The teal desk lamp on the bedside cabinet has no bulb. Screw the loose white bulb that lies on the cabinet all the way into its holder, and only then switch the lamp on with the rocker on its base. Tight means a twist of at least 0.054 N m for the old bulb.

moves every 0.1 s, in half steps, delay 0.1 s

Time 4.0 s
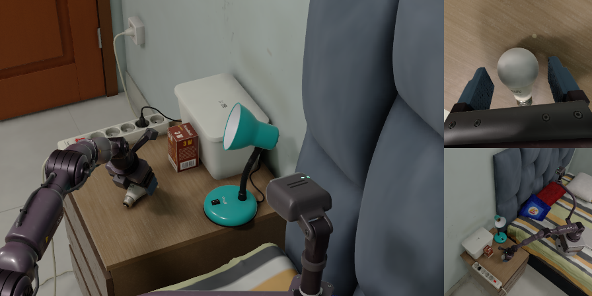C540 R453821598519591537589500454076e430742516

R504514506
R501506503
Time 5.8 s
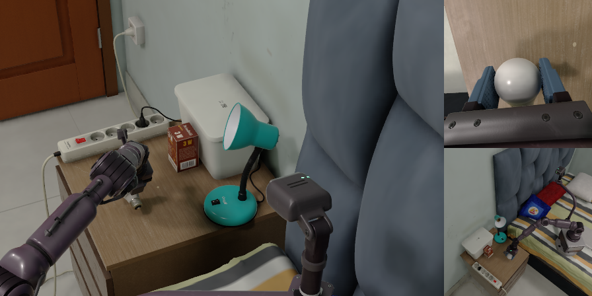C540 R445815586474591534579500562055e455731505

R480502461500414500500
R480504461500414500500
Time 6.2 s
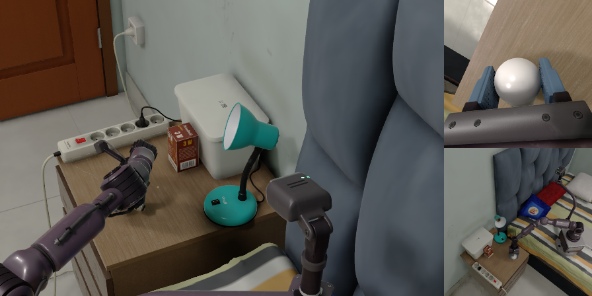C540 R440815577459591511526500597055e457738504

R480514461500416500500
R483514464500422500500
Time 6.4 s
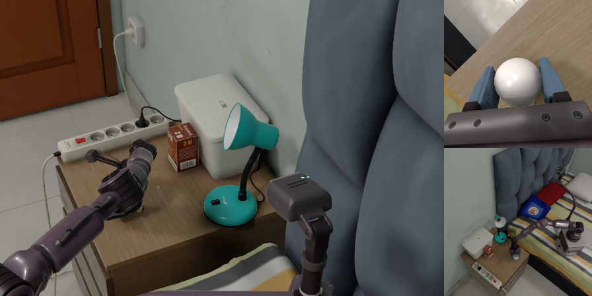C540 R438817573457590498494500600055e455741506

R488518473500442500500
R493522482500462500500
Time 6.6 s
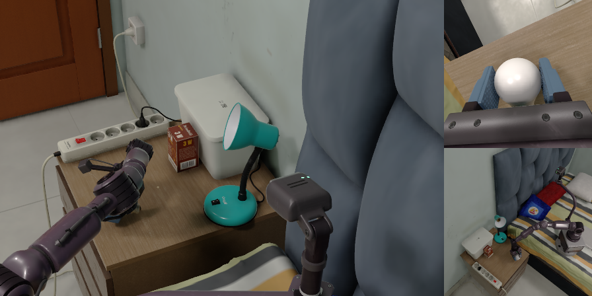C540 R437819570459590488471500596055e453743507

R496526489501476498500
R497526492501484498500
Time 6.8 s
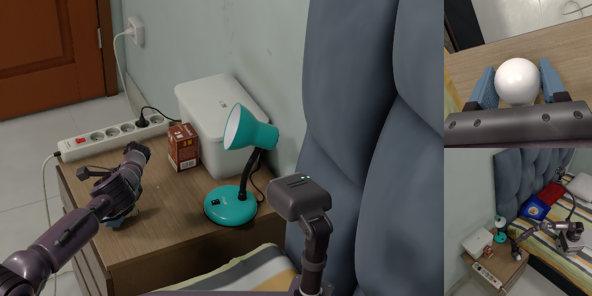C540 R436821568461591484462500592055e451746508

R500518496500492500500
R501506498500498500511
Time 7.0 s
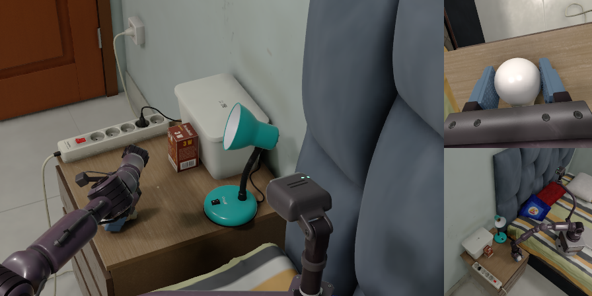C540 R436824568462591483458500591055e450747508

hold
hold
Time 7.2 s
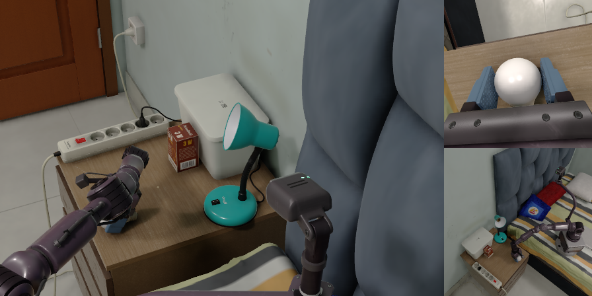C540 R436824568462591483458500591066e450747508

hold
R499500502501500498500
R501500503506500485500
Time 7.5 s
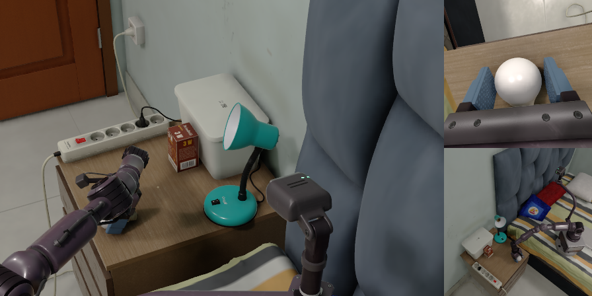C540 R436824568462591483458500591066e450747508

R504502502513500471500e515456496
R507502503521500452500
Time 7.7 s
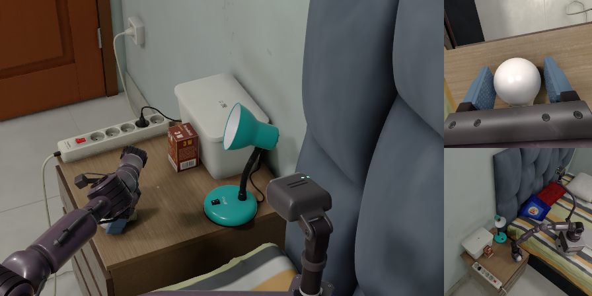C540 R436824568469594486458500591066e452742508

R508500506530500437500
R509498504534500428500
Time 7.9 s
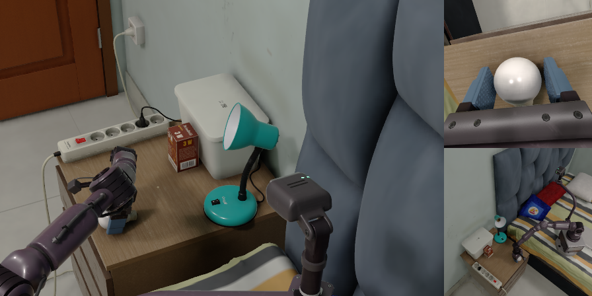C540 R437824568489599494458500591066e449732509

R510498502532500427500
R507496503532500427500
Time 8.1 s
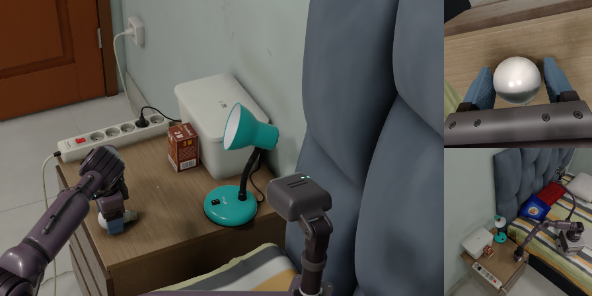C540 R438824569516598507458500591066e439724512

R507494503535500426500e355482526
R507490503535500426500
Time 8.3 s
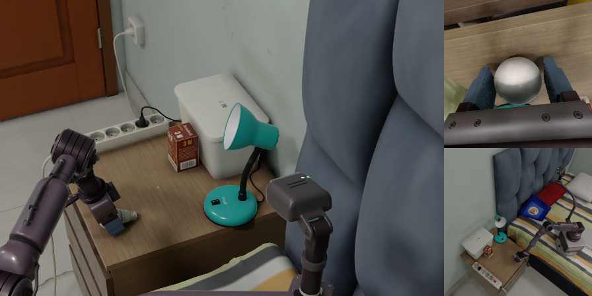C540 R439823569542589519458501591066e423721515

R507490503535502426500
R505490504536502428500
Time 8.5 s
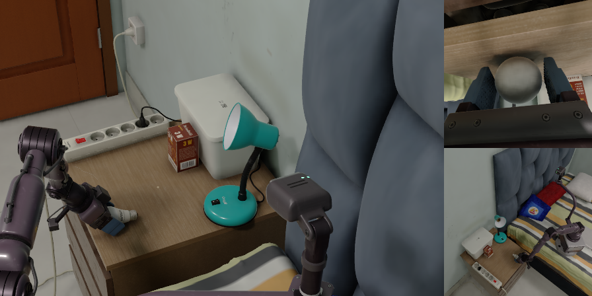C540 R440822569564571529458501591066e409726516

R503490503533500434500
R499492502525500448500
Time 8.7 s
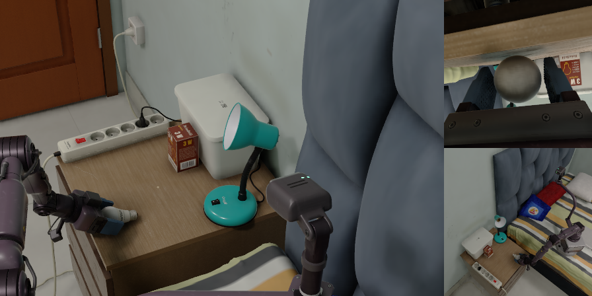C540 R440821570580547537458500591066e399735516

R500496500518500464500
R501498498508500482500
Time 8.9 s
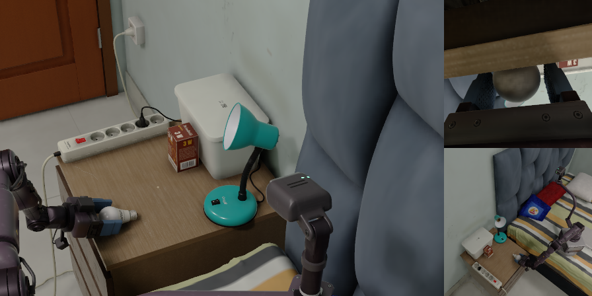C540 R440820570587529540458500591066e396741515

hold
R500500500500500500500
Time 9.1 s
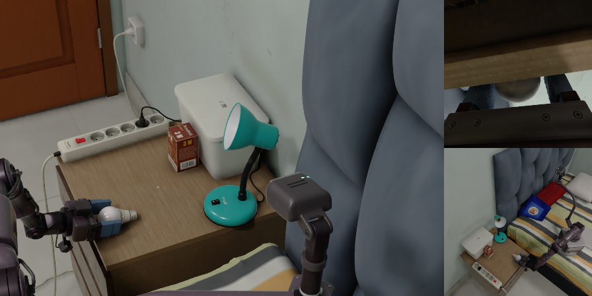C540 R440820570588523541458500591066e395742515

R500502500
R500502500500500500486
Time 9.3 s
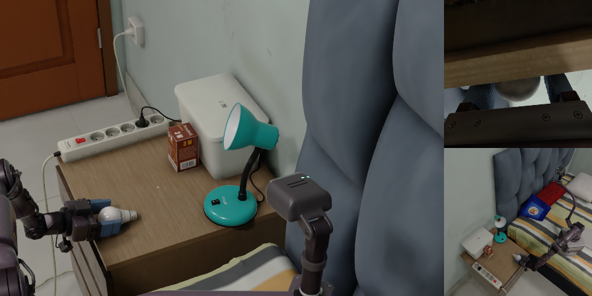C540 R440820570588523541458500591066e395742515

hold
hold
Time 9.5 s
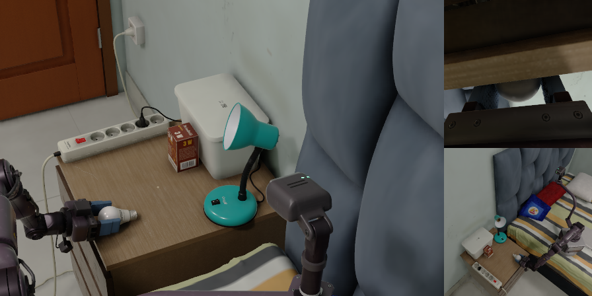C540 R440820570588523541458500591055e395742515

hold
R500496500500500500496
R501480498
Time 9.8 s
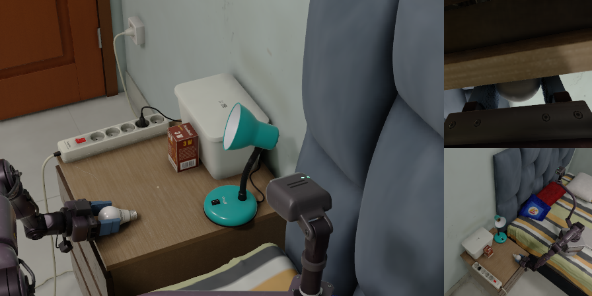C540 R440820570588523541458500591055e395742515

R502458501498500499500
R511432505490500498500
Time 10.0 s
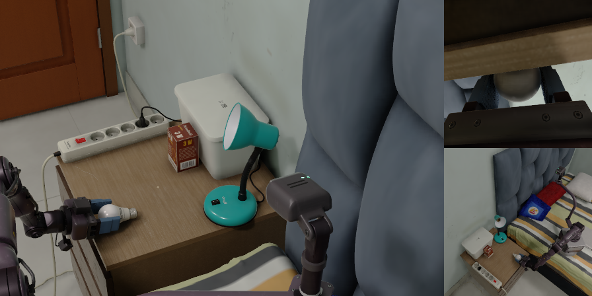C540 R440816570588523541458500591055e395738515

R525412509477500497500
R548404515459500493500
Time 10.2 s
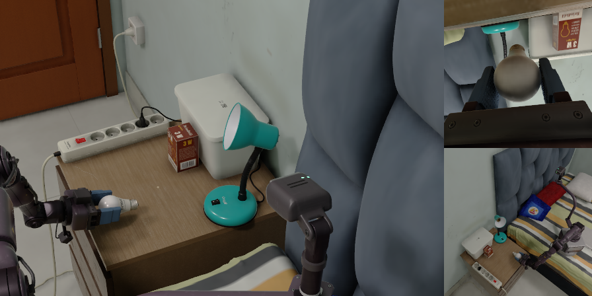C540 R443807571588526539457508590055e396729515

R567404521443498490500
R576408525433498488500e564432493
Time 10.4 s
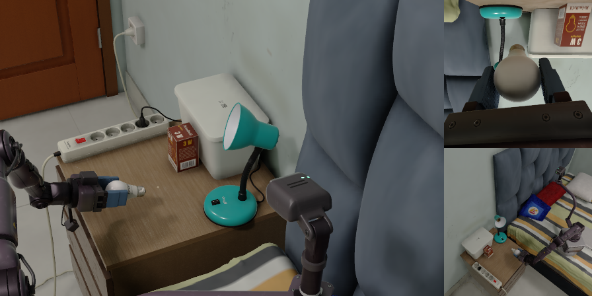C540 R450796573589530534458528586055e401719514

R578408526429498486500e567448492
R581408525429496486500
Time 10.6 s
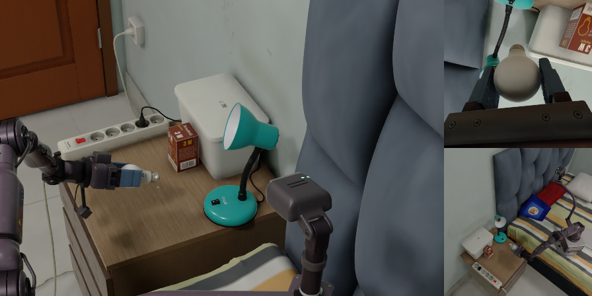C540 R458786576590534526459551575055e409714513

R581406525429496488500
R580406526427496488500
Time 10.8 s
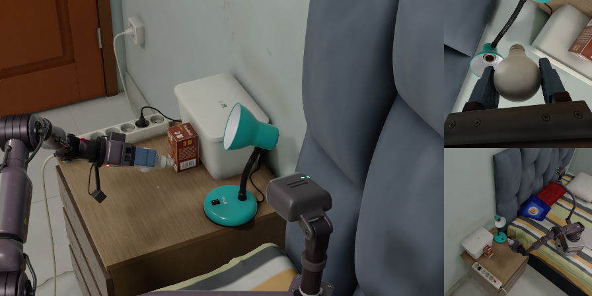C540 R467776578592536518461571559055e415711512

R581408525429496486500
R578426521441496489500
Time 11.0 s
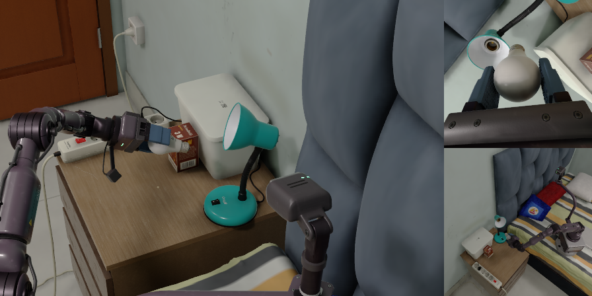C540 R476766581593535509464585537055e420711512

R576444516454496491500
R571464512468498493500
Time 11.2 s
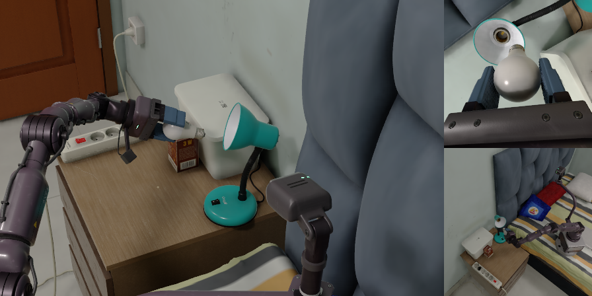C540 R485759583594534504466592521055e425714513

R565480507482498496500
R555492504492498499500
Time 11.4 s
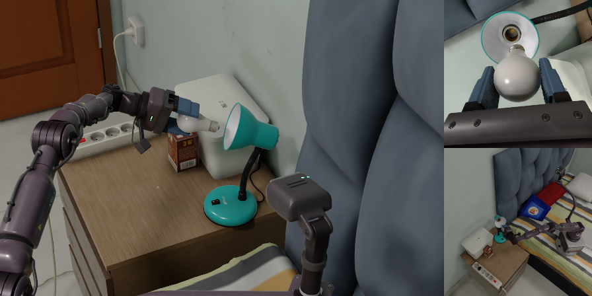C540 R492757584595533502467593514055e429718513

R542498503
R523502502
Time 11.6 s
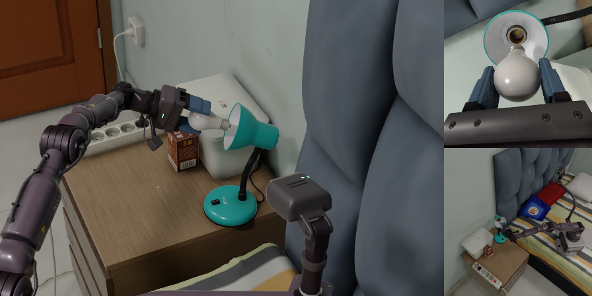C540 R497757584595532502468594513055e431720514

hold
hold
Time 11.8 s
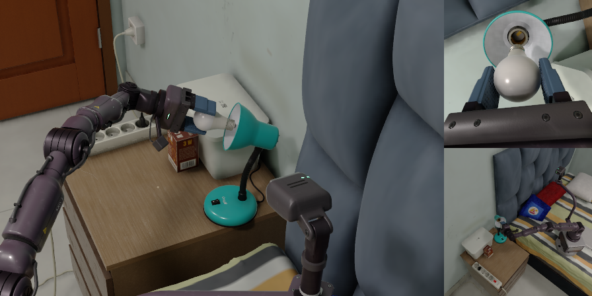C540 R498757584595532502468594513055e432721513

R498500499498500499500
hold
hold
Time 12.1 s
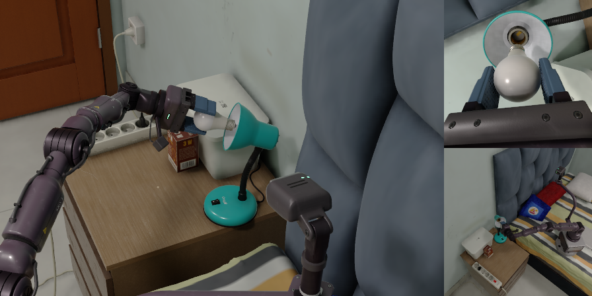C540 R498757584595532502468594512055e432721514

R513504501499500502500
R526510500498498504500
